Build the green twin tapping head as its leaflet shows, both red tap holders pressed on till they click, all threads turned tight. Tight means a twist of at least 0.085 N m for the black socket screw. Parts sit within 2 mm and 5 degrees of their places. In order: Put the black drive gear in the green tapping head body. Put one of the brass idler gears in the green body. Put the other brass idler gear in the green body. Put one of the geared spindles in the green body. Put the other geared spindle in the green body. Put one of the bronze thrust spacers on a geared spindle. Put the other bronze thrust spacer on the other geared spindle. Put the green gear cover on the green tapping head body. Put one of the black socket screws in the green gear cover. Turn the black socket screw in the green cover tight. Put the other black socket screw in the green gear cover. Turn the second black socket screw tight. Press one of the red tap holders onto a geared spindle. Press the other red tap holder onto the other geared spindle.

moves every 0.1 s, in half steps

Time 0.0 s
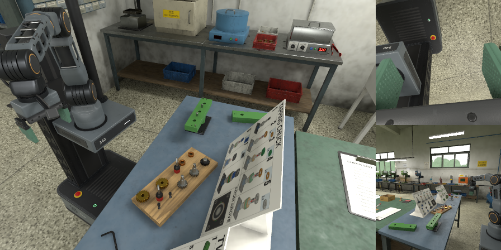C539 R396607368500600500450500413094e378554451

hold
R500496500
R500488500e500488500
R500478500e500476500
R500468500e500464500
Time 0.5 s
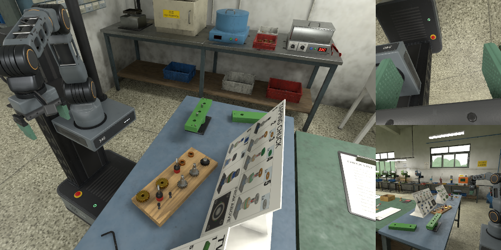C539 R396604368500600500450500413094e378551451

R500458500e500460500
R500448500e500458500
R500448500e500458500
R500454500e500458500
R500458500e500458500
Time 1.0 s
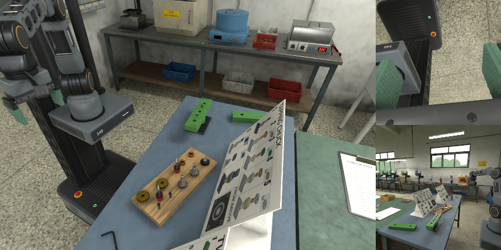C539 R396591368500600500450500413094e378540451

R500458500e500458500
R500460500e500458500
R500460500e500458500
R500458500e500458500
R500456500e500458500
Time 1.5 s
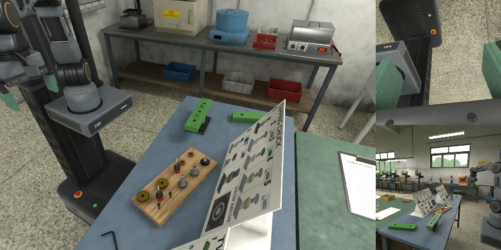C539 R396579368500600500450500413094e378529451

R500460500e500458500
R500458500e500458500
R500458500e500458500
R500460500e500458500
R500462500e500458500
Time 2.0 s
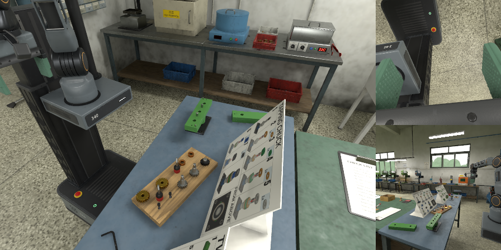C539 R396568368500600500450500413094e378518451

R500460500e500458500
R500456500e500458500
R500460500e500458500
R500468500e500458500
R500480500e500468500
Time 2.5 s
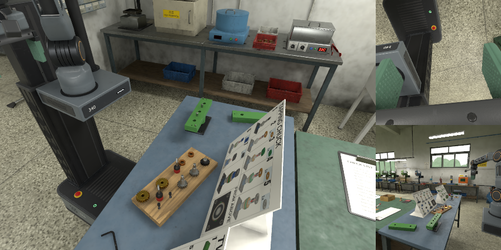C539 R396558368500600500450500413094e378506451

hold
hold
hold
hold
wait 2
R500498500 B505500508
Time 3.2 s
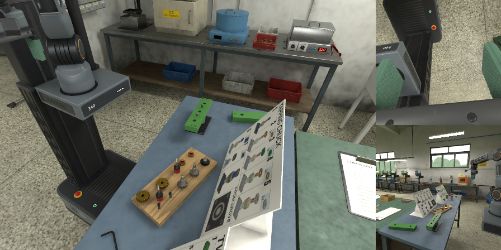C539 R396558368500600500450500413094e378505451

B515500522
R506500497 B527501540
B536502554
B543503563
R502500502 B547503567
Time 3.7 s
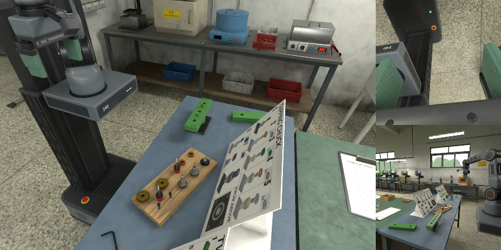C539 R425558368500600500464500407094e395505447

B548503567
R502500502 B545503564
R498498502 B539502556
B530501543
B520501527
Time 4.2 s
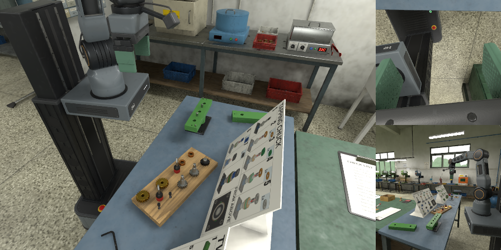C539 R467558376499600500485499401094e419505446

R496498499 B509500513
R494498499 B505500510
B507501522
B514501541
R506502501 B519501555
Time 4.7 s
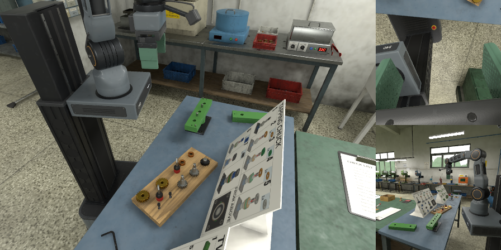C539 R478558381500600500494500400094e426505447

R504500501 B522502563
B524502568
B524502567
B522502561
B519501552
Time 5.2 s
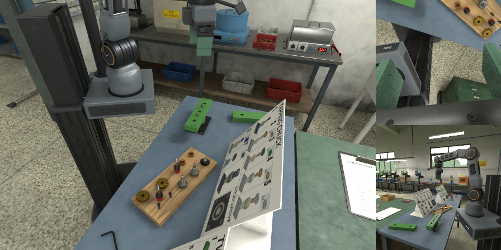C539 R508558403500600499518500402094e440505454

B514501538
B508501523
R498500498
hold
hold
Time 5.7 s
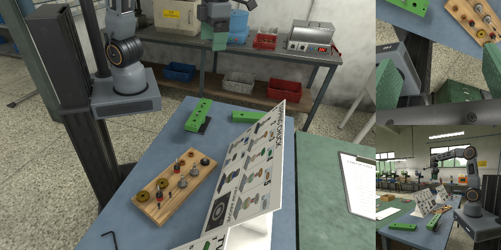C539 R515558411500600499526499403094e444505457

hold
R499502494 B500500500
R494508489500502500460
R494540483500504500460
R493574479500506500460
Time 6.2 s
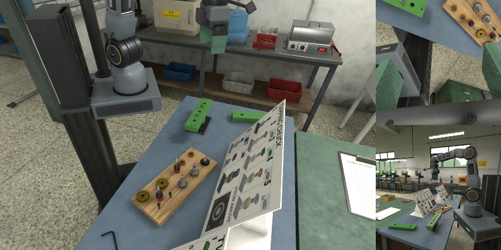C539 R514561409500600499524500403093e444505456

R490600471500508500460
R487612463500508500460
R484618458500510500460
R484620456500512500467
R484622458500512500500
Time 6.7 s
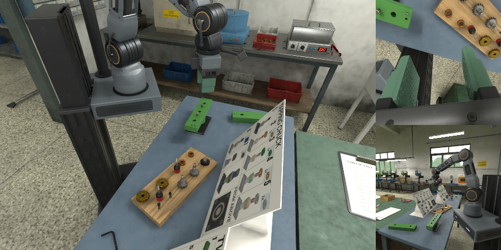C539 R511591399500600500516500401047e451507448

R485622460498512500500
R485618462498512500500
R485614462500512498500
R487604463500510498500
R490592467498508500500
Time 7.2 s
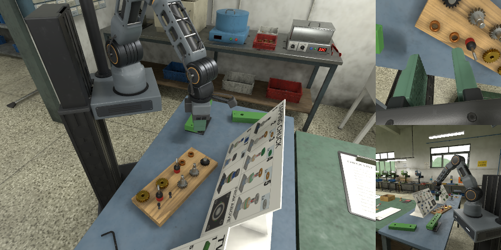C539 R506622389500600501506501400032e463515434

R493580475498506500500
R493568481498506500500
R496554488
R497542494500502498500
R500524498500502498500
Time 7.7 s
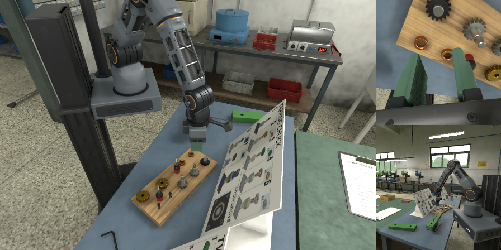C539 R505640384500600500501500400032e469524424

hold
hold
hold
R514506498500498500500
R528512496500496500500
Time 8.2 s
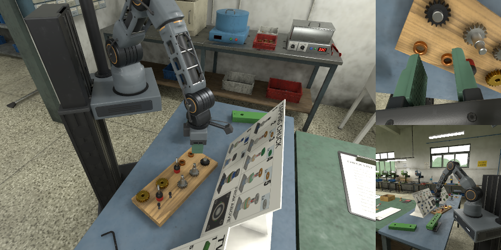C539 R507641384500600500502500400032e470525424

R536522495500494500500
R534530496500492500500
R526536499500492500500
R518538500500492500500
R510532499500494500500
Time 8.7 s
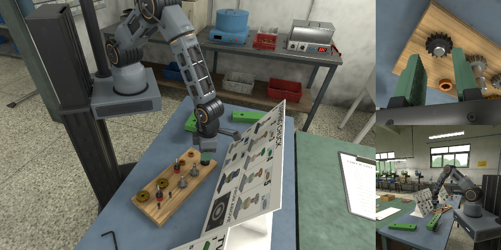C539 R514650383500600500509500400032e477533420

R504526499500496500500
R500514500
hold
R500500500
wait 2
R500508500
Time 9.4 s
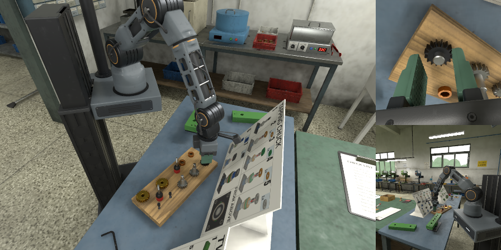C539 R514653383500600500510500400032e479535419

R500516500
R500518500
R500514500
hold
hold
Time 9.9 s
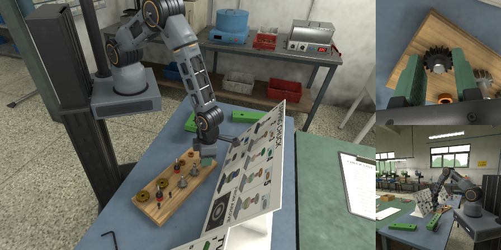C539 R514656383500600500510500400032e480537418

R500500500500500500468
hold
hold
hold
hold
hold
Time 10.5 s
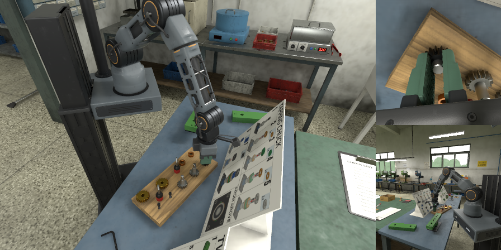C539 R514656383500600500510500400013e480537418

R500498500
R500488500
R500476500
R500464500
R500454500
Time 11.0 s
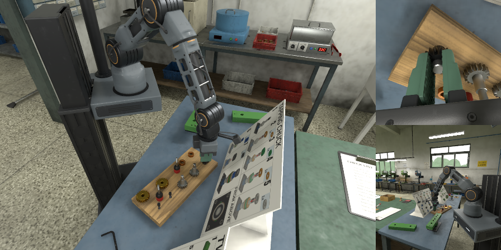C539 R514652383500600500510500400013e478534419

R500446500
R500442500
R500446500
R500454500
R500474500
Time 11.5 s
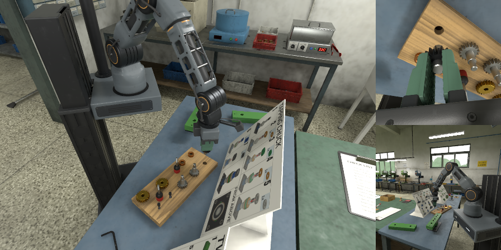C539 R514638383500600500510500400013e473526424

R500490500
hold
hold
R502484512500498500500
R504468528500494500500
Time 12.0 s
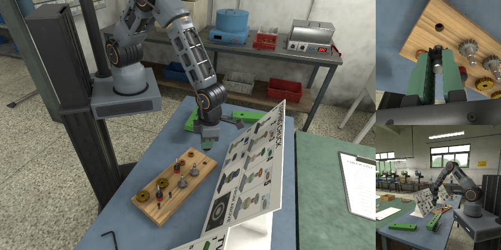C539 R514636384500600500510500401013e472525426

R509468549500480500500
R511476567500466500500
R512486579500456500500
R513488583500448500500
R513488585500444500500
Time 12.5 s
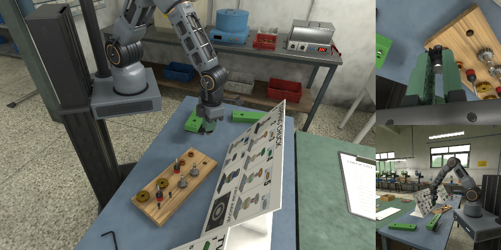C539 R517630402500600499542500409013e471518436

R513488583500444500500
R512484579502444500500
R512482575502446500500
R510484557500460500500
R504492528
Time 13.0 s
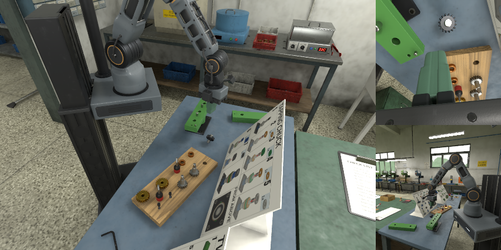C539 R521626422500600499579500439000e469514447

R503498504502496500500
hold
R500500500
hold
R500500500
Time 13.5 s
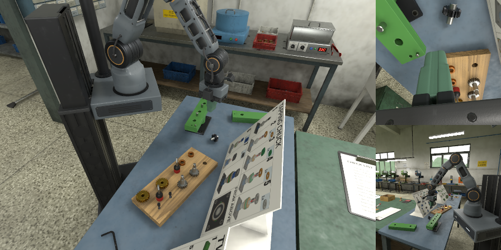C539 R521625422500600500580500440000e469514447

hold
hold
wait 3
R501504494498500500540
R502512488496504503540
R504528485493514507540
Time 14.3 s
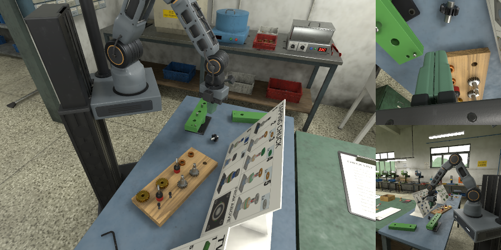C539 R521627420499600498579500438004e470514446

R502544486487522512540
R500552486484526514540
R500550486482528515540
R500544488486524514540
R501538490488520514500
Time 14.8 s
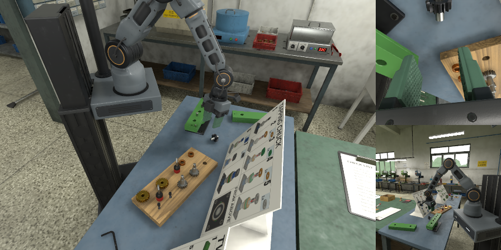C539 R521640417484598487562500422049e481523444

R499532492491518511500
R497526494493514507500
R498516498
hold
R500500500500500500500
hold
R502502502500500500488
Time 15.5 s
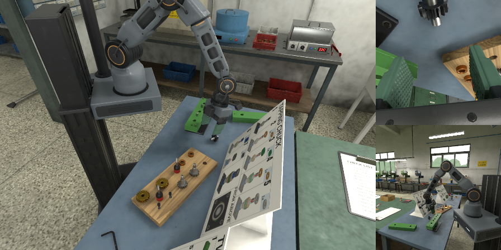C539 R521645416478596485556500417067e486528442

R513508508
R524518513500502500500
R526534515
R524546513
R515548510
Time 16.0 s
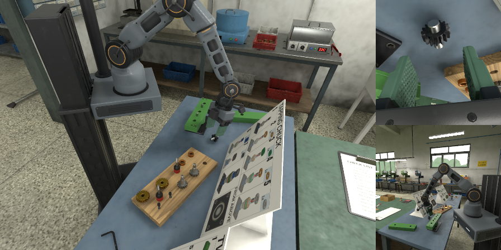C539 R526652419477596485555500417055e492534443

R507546505502502500500
R502538502
R500530500
R500516500
hold
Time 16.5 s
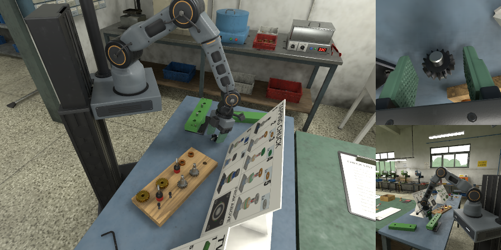C539 R527661420477596486554500416055e497540442

hold
hold
R500504500
R500506500
R500508498
R498506498
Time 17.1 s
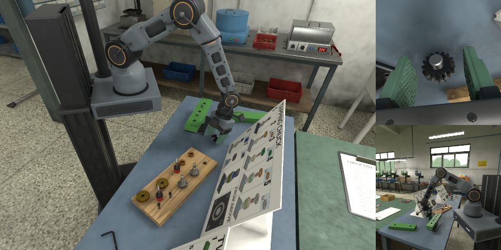C539 R527662419477596486554500416055e497541441

R498504500
hold
hold
hold
R500500500498500500460
R500500500498500500460
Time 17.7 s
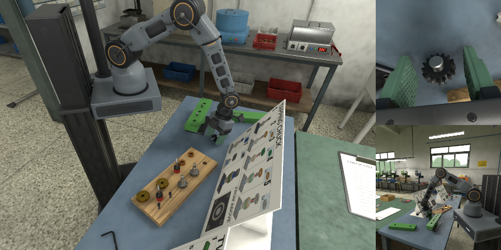C539 R527662419477596485554500416055e497542442

R500500500500500500460
hold
R500500500500500500460
R500500500500500500460
R500500500500500500464
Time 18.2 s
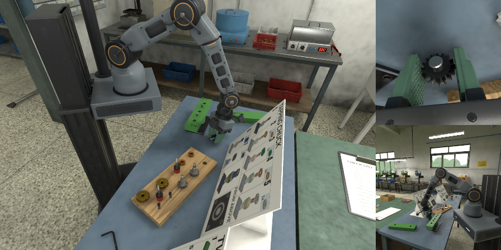C539 R527662419477596485554500416036e497542442

hold
R500496500
R500488500
R502482500503496496500
R502480500511492489500
R502482502516488484500
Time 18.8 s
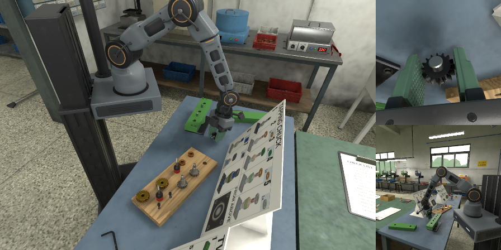C539 R527659419482598488557500418035e495538441

R503486504520484481500
R504490503521484479500
R504496503521484477500
R503500504521484477500
R503502504521484477500
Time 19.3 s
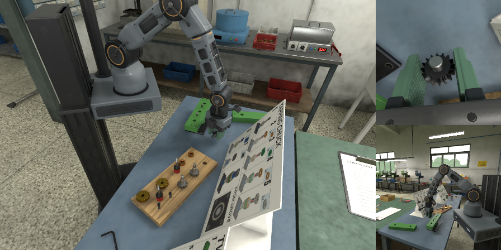C539 R528657420502600505568503427035e490534437

R503506504519484477500
R502508502517484480500
R502508502514488484500
R502508502509492489500
R500506502
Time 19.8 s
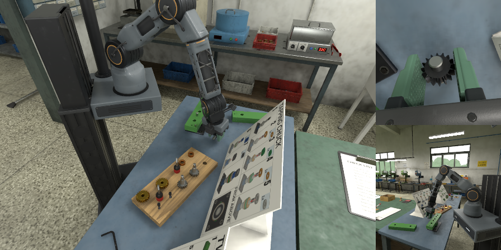C539 R529659421516597520577500436035e488535431

R500502500
hold
hold
R500502500
R500506500
R500510502502500500500
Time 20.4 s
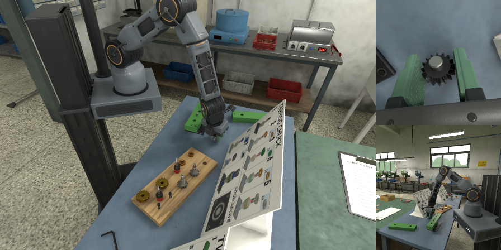C539 R529661421517597520577500436035e489536431

R500512502
R500512500
R500510500
R500500500
hold
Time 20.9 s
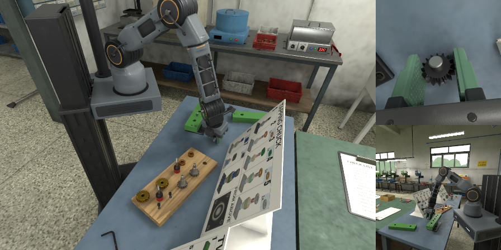C539 R529662421517596521577500436035e490538430

hold
hold
hold
hold
R500500500500500500512
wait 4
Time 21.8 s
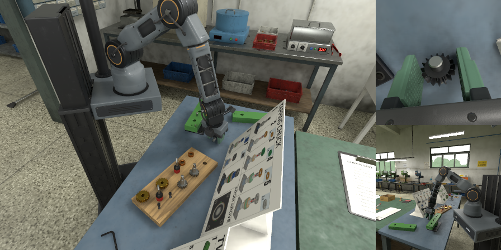C539 R529662421517596521577500436046e489538430

hold
hold
R500492500
R500482500
R498474498496500503500
R498470498491500507500
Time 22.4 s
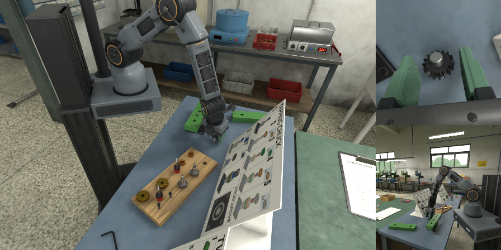C539 R528659421516597520577500436047e488535431

R500472500484500514500
R501478504476498519500
R503480504471498524500
R503480504471500524500
R502480502471502524500
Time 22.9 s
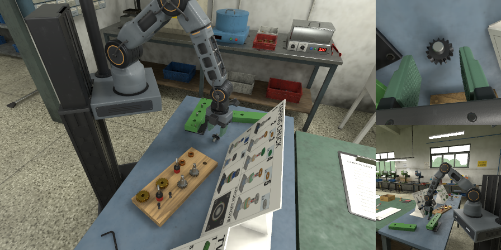C539 R529653422499600499577501437047e489531440

R502482502471502524500
R502484502469500522500
R502486502469500522500
R502486502471500524500
R503488504471500524500
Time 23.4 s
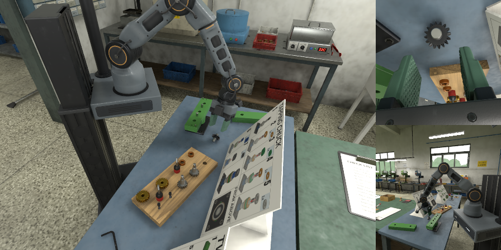C539 R529648422477593473577500436047e493533449

R503490504471500524500
R503490504471500524500
R503494504471500522500
R503496506471500522500
R503496506471500524500
